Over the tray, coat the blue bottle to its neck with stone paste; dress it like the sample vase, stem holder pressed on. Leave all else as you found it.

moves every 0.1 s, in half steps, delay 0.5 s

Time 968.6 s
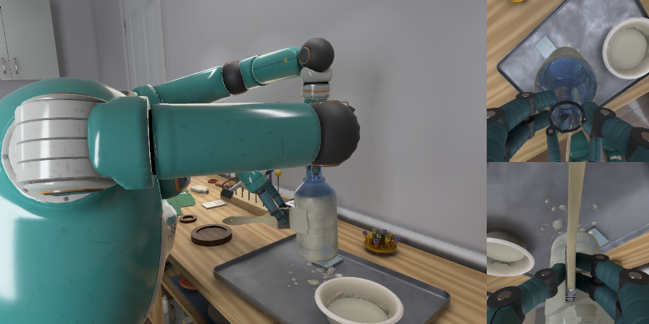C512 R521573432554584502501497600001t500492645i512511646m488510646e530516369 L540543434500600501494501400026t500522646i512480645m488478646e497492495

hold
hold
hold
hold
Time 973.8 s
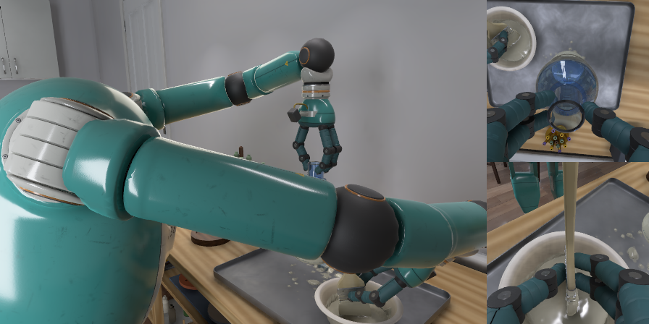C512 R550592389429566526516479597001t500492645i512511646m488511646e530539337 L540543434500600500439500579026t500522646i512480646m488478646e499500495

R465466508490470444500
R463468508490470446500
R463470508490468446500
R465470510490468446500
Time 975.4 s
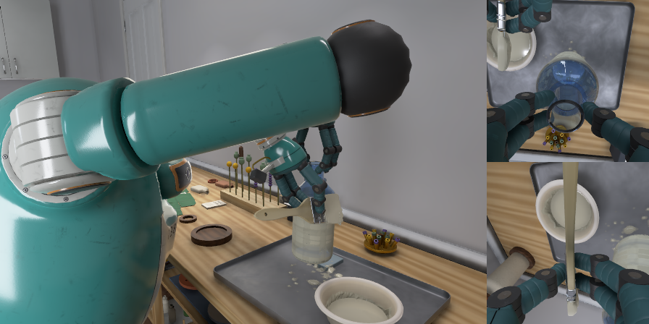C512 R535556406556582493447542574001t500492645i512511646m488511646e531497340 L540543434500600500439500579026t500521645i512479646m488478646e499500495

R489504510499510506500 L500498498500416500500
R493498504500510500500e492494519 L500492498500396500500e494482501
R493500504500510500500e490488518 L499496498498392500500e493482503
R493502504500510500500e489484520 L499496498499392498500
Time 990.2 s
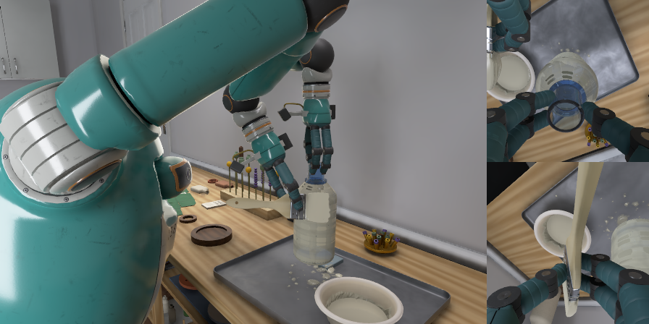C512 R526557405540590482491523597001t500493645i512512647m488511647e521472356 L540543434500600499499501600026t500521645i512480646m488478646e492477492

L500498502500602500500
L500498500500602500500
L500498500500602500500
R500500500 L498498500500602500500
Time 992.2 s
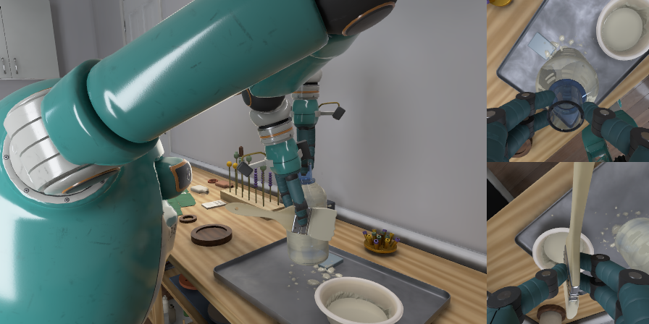C512 R525558395526596501493500600001t500493645i512512647m488511647e522478324 L533544433500600500475500403026t500521645i512480646m488478646e495492498

hold
hold
hold
hold
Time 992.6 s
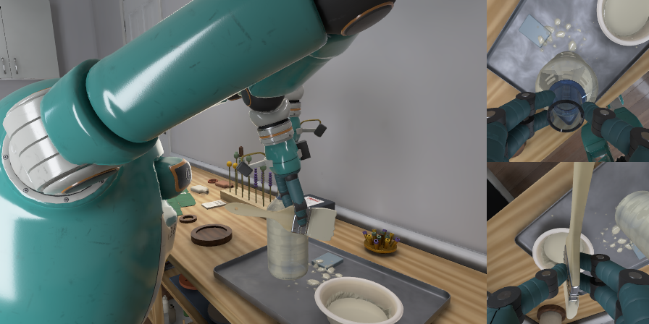C512 R525558395526597501493501600001t500493645i512512647m488511647e522478324 L525553433500600500475500403026t500521645i512480646m488478646e494496502

hold
hold
hold
hold
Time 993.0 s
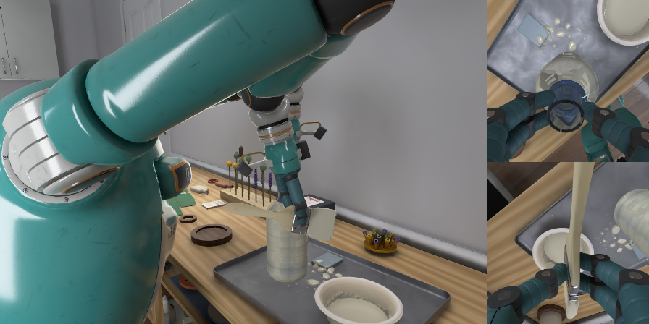C512 R525558395526596501493501600001t500493645i512512647m488511647e522478324 L525553433500600500475500403026t500521645i512480646m488478646e494497502

hold
hold
hold
hold
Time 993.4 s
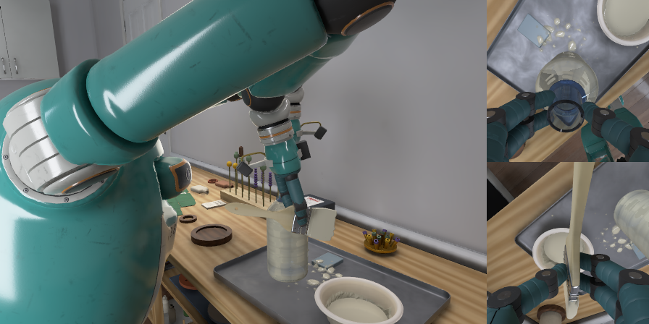C512 R525558395526597501493501600001t500493645i512512647m488511647e522478324 L525553433500600500475500403026t500521645i512480646m488478646e494497502

hold
L500498500
L502506500501500504500
L502512500502500509500
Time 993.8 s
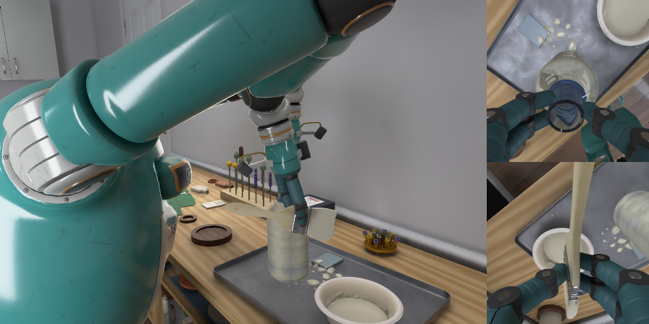C512 R525558395526597501493501600001t500493645i512512647m488511647e522478324 L525553433500600500475500403026t500521645i512480646m488478646e494497502

Rm500475487 L502514499
L502512499
L500506500
hold
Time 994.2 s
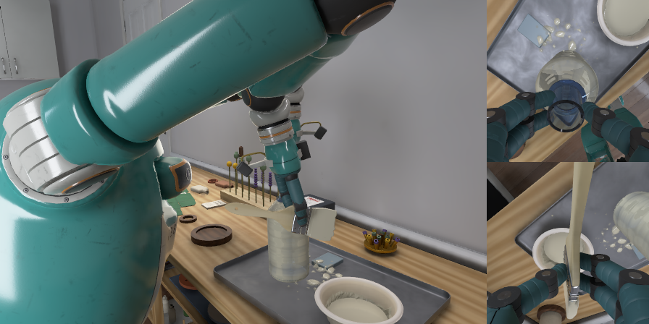C512 R525558395526597501493501600001t500493645i512512647m488511647e522478324 L525554433500600500475500403026t500521645i512480646m488478646e494497502

hold
hold
hold
L500496500
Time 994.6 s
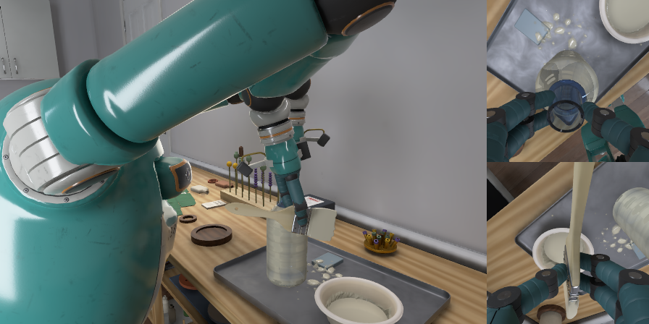C512 R525558395526596501493501600001t500493645i512512647m488511647e522478324 L525557433496600501475500403026t500521645i512480646m488478646e495499500

hold
hold
L500498500
L500500500t500475490i500519493m500522492
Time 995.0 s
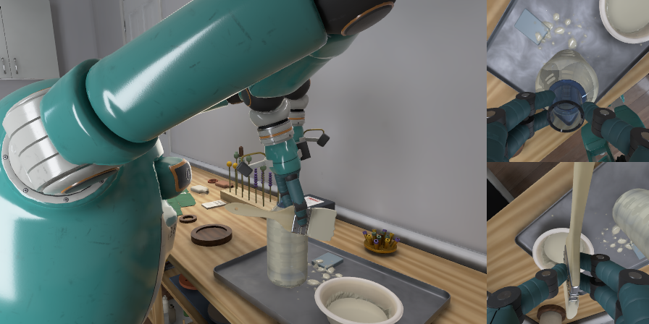C512 R525558395526597501493501600001t500493645i512512647m488511647e522478324 L525557433496600501475500403026t500521645i512480646m488478646e495499500

Lt500490497i500507498m500509498
Lt500501500i500499500m500499500
Lt500502500i500498500m500498500
Lt500502500i500497500m500497500
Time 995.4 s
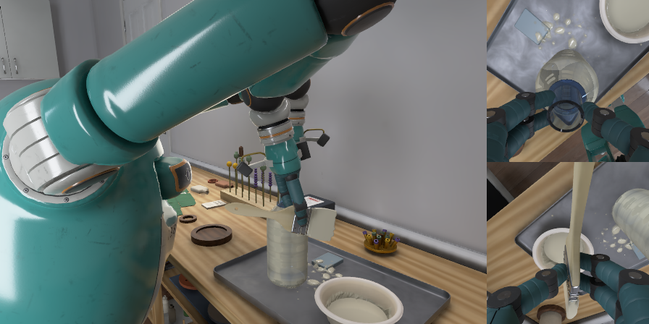C512 R525558395526597501493501600001t500493645i512512647m488511647e522478324 L525556433496600501475500403026t500521645i512480646m488478646e495498500

Lt500503500i500496500m500496500
Lt500507499i500493500m500493500
Lm500496500
hold
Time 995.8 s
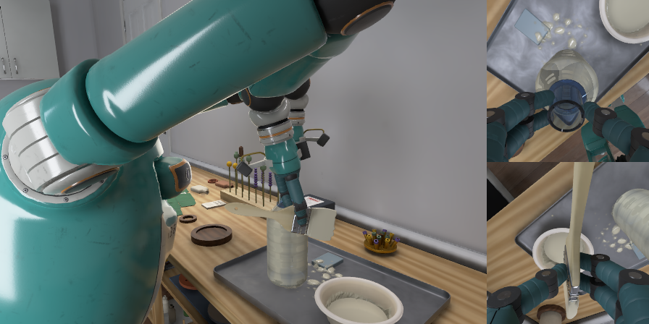C512 R525558395526596501493501600001t500493645i512512647m488511647e522478324 L525556433496600501475500403029t500524646i512478646m488476647e495499500

Lt500501500
hold
hold
L500498500
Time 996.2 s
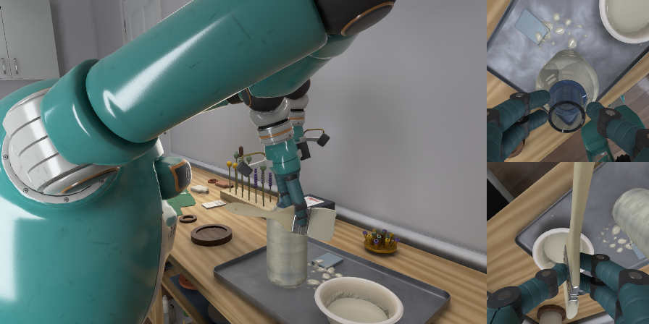C512 R525558395526597501493501600001t500493645i512512647m488511647e522478324 L525557433496600501475500403040t500529646i512473646m488471647e495499501

L500480500
L500458502
L495446513496500501500
R500498502502500499500 L490444526489500504500
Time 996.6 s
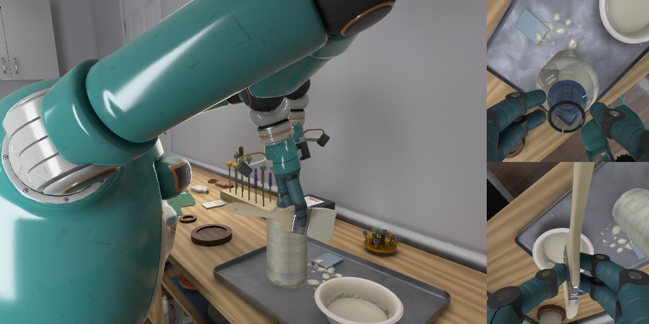C512 R525558395526597501493501600001t500493645i512512647m488511647e522478324 L525557433496600501475500403044t500531645i512470646m488470647e495499500

R501486521507504497500 L481452555478500505500
R502472544512508494500 L475462580470498505500
R501458568518512492500 L470468596466498506500
R501448582523514489500 L467468597463498508500
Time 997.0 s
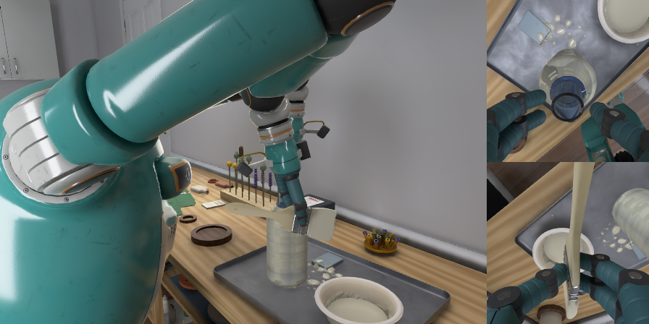C512 R525558395526596501493501600001t500493645i512512647m488511647e522478324 L525551433496600501475500403044t500531645i512470646m488470647e495496500

R502446589526514486500 L468466595463498508500e396506574
R503450591526516486500 L470466594463498508500
R502454595528516486500e493478566 L470466594463498508500
R504460597528516486500e492482568 L470468596465498508500
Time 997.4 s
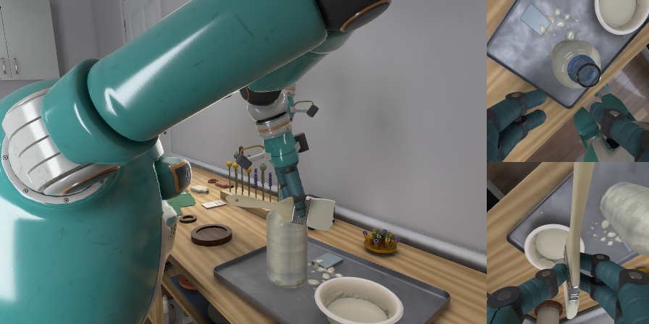C512 R526554401529595506497494600001t500493645i512512647m488511647e522477326 L521541446493598483476482405044t500531645i512470646m488470647e484496514

R504466599530516486500e492488570 L470468594465498508500
R503474601530516484500 L472472586468498507500
R503478603530518484500 L478476569474500506500
R503484603530518484500 L484482550481500504500
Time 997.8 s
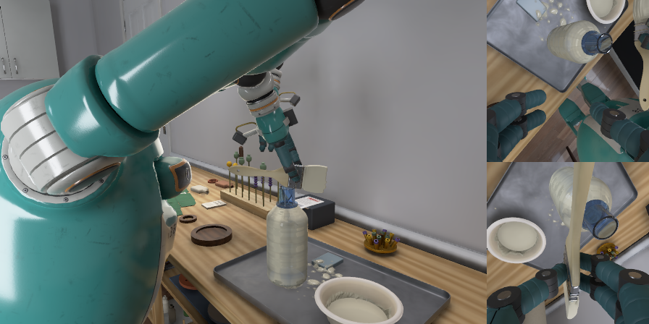C512 R527543421540590520507476597001t500493645i512512647m488511647e522472338 L514533466489589457479455413044t500531645i512470646m488470647e462498531

R503492601530516484500 L492492527
R504498597530516486500e480516584 L498496508498500501500
R503500577523514489500
R502500554516508491500
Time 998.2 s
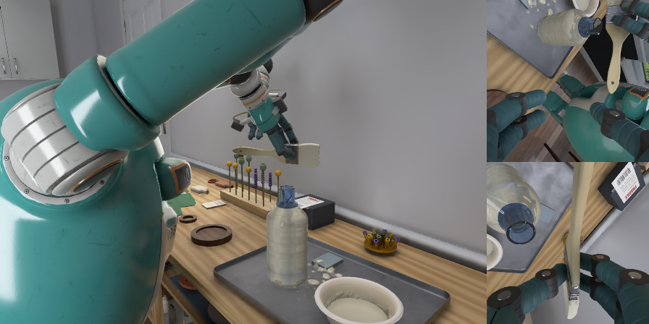C512 R528536443552579532515455588001t500493645i512512647m488511647e520470354 L508527485486575436484434427044t500531645i512470646m488470647e445499537

R501500529510504494500 L500502500
hold
R500500500
hold
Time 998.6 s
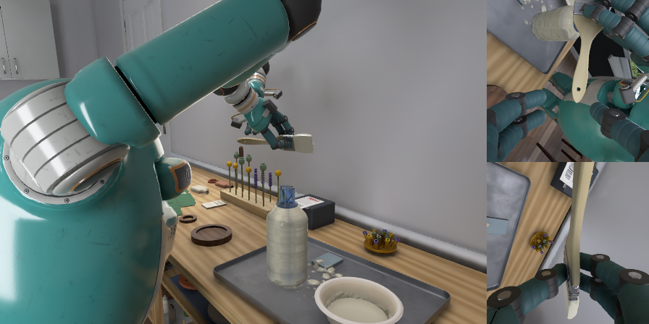C512 R529534465564566540520436574001t500493645i512512647m488511647e517473373 L506525490484570431485429431044t500531645i512470646m488470647e442499538

Ri500476488m500475486
hold
hold
hold
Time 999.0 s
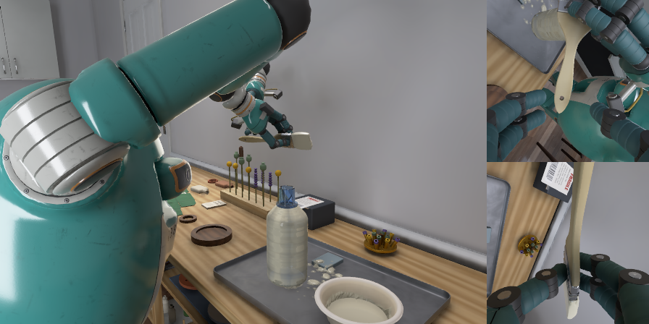C512 R529534470567561541520431570001t500493645i512512647m488511647e514475380 L506525490484571431485429431044t500531645i512470646m488470647e442499538

hold
L505508497496512501500t500495500i500504500m500505500
L508516494494524501500
L505528487494526501500t500495500i500504500m500505500
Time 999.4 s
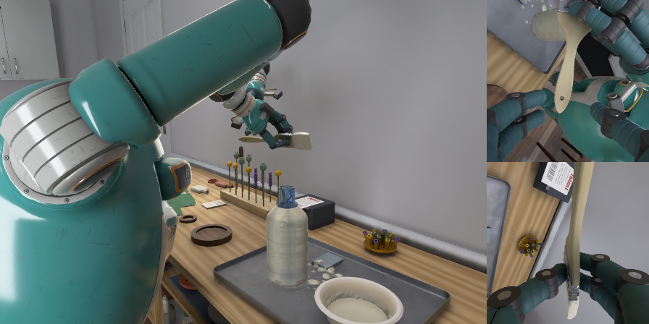C512 R529534470567561542520431570001t500493645i512512647m488511647e514475380 L506525490484571431485429431044t500531645i512470646m488470647e442499538

R502500500 L499532479496522501500
L494532474498514501500t500488497i500509498m500509498
L491524475t500497500i500502500m500503500
L493514486t500502501m500499501
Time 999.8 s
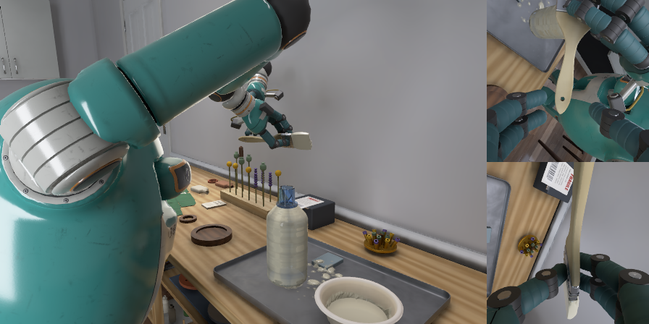C512 R529534470567561542520431570001t500493645i512512647m488511647e514475380 L506526489480569431481428433040t500529645i512472646m488472647e444500537

hold
Lm500497500
hold
Lt500496500i500502501m500505500
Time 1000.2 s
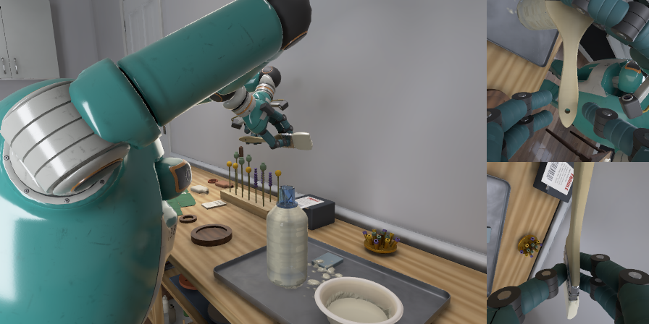C512 R529534470567561542520431570001t500493645i512512647m488511647e514475380 L506532485470567432473426439025t500520644i512478645m488479646e450504537

Lt500495500i500504501m500505500
Lt500495500i500505500m500505500
Lt500495500i500506500m500506500
Lt500495500i500506500m500505500
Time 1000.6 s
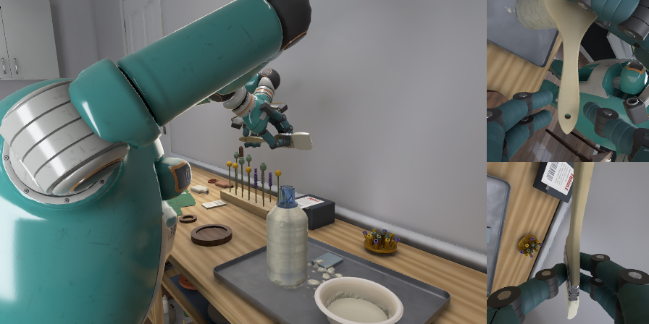C512 R529534470567561542520431570001t500493645i512512647m488511647e514475380 L505533484470567432473426439031t500524646i512477646m488476647e449504537

Lt500495500i500505500m500506500
Lt500497499i500502499m500502499
Lt500492496i500505497m500506497
Lt500487494i500509496m500509496
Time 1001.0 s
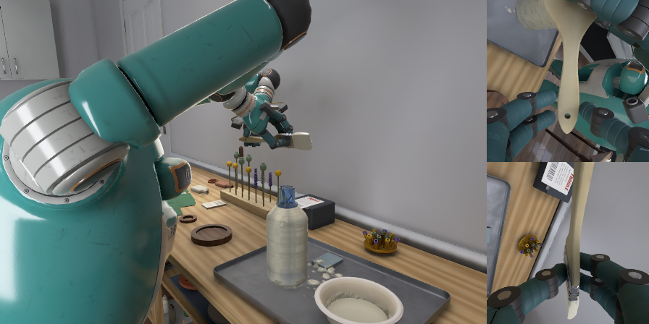C512 R529534470567561542520431570001t500493645i512512647m488511647e514475380 L505533484470567432473426438022t500519646i512481647m488481647e449504537

Lt500486494i500510496m500510496
Lt500487495
Lm500510496
hold
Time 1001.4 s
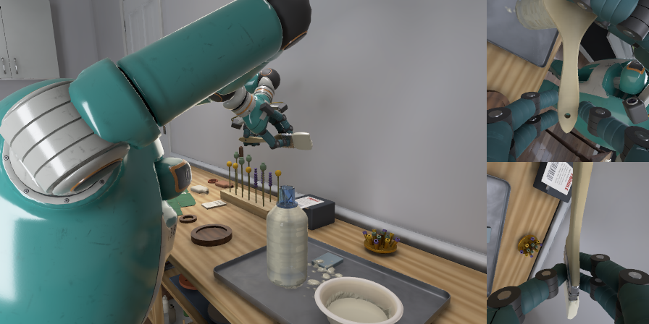C512 R529534470567561542520431570001t500493645i512512647m488511647e514475380 L505533484470567432473426438018t500518646i512483647m488483647e449504537

hold
hold
Rt500519490i500484493m500483492
Rt500505498i500496499m500496499
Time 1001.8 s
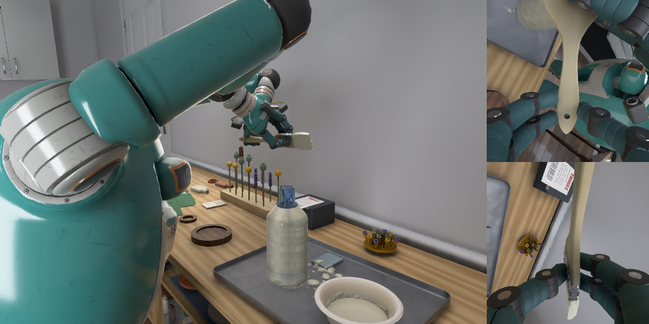C512 R529534470567561542520431570001t500493645i512512647m488511647e514475380 L505533484470567432473426438016t500516645i512483646m488484646e449504537

Rt500499500i500501500m500501500
Rt500498500i500502500m500502500
Rt500497499i500503499m500503499
Rt500493499i500504499m500504499
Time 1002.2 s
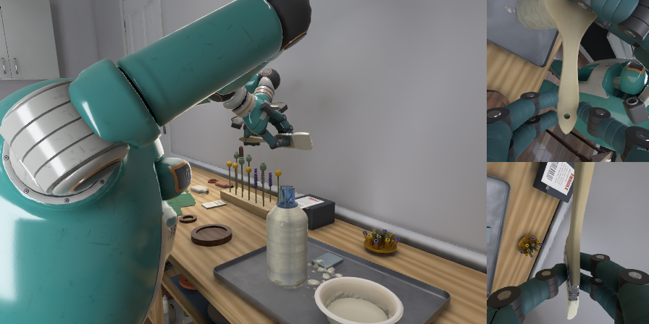C512 R529534470567561542520431570001t500493645i512512647m488511647e514475380 L505533484470567432473426438016t500516645i512484646m488484646e449504537

Rt500483500i500512499m500512499
Rt500477501i500519500m500519500
Ri500514500m500515500
hold
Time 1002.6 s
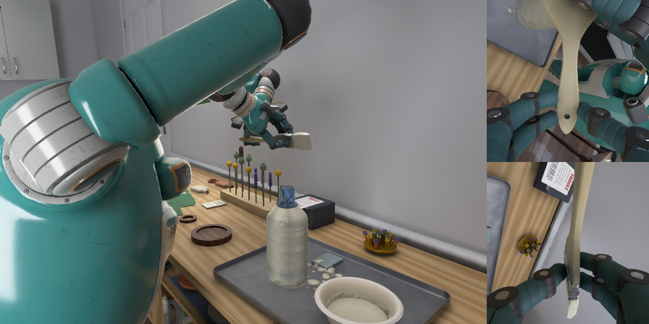C512 R529534470567561542520431570007t500491645i512515647m488514647e514475380 L505533484470567432473426438016t500516645i512483646m488484646e449504537

Rt500497500
hold
hold
hold
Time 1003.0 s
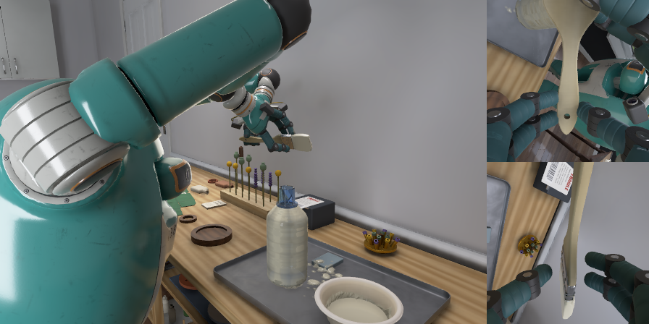C512 R529534470567561542520431570039t500472645i512529647m488528647e514475380 L505533484470567432473426438016t500516645i512483646m488484646e449504537

R495496497
R480482489
R466468478
R456460469500500502500
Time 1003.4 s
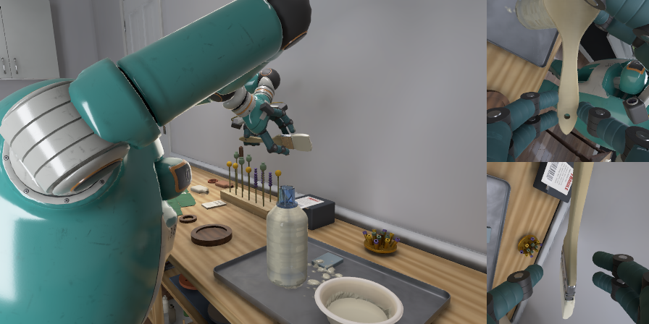C512 R529534470567561542520431570050t500466645i512533647m488533646e514475380 L505533484470567432473426438016t500516645i512483646m488484646e449504537

R456466459496502509500 L503506497502502499500
R479490448484504525500e505480460 L516528493508506494500
R501516441476504540500 L528554486515510487500
R515530438473504547500 L539576480521514482500e535514490
